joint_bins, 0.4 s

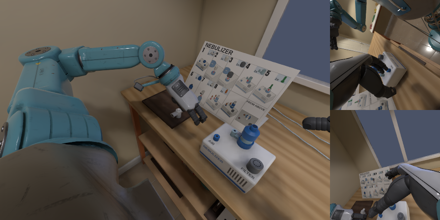R joints 80 25 -49 138 -136 82 -56, 399 46 363, 8 90 -42, 100 -8 4, 96, tips 15 -12 123, 21 106 124, 4 106 125. L joints -34 87 46 129 111 -55 -66, 389 291 164, 43 -1 -91, 0 100 -1, 55, tips 15 -12 124, 24 -82 125, 6 -82 125. Torso joints 311. Base. Head 53 42. Camera 117 67 493, 44 59 -67, 80 -60 0

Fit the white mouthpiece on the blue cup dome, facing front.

127 128 128 128 127 127 128 255 128 128 128 128 128 128 128 128 128 110 126 119 71 156 126 50 148 128 128 128 128 128 128 128 128 128 129 128 128 128 128 128
